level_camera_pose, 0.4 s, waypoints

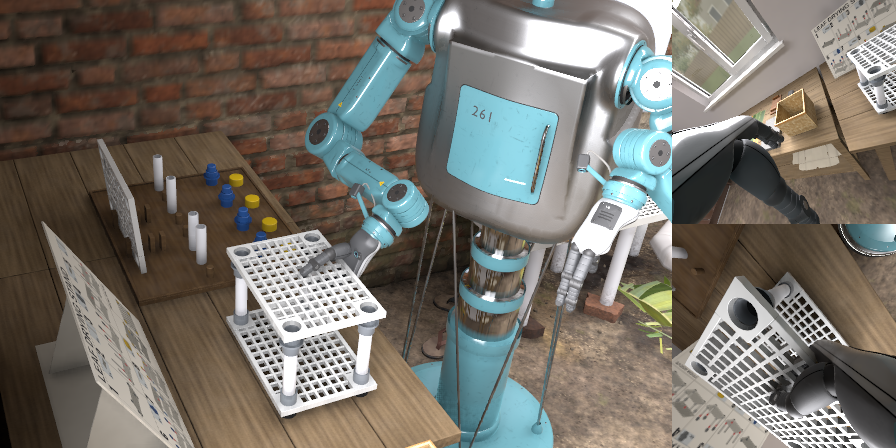R 10 856 1191, -85 0 -52, 4 100 -6, 2, tips 16 37 124, 21 53 125, 4 54 126. L 430 728 1037, 0 100 0, 58 0 81, 96, tips 15 12 123, 21 -106 124, 4 -106 125. Base. Camera 1037, 4 53 85, 100 -7 0
R502714548415500448504600494002t500500500i500500500m500500500 L607682509500600500558500581096t500500500i500500500m500500500 B500500500

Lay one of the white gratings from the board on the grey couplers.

R502716548415500448504600494000t504509497i499494498m500495498
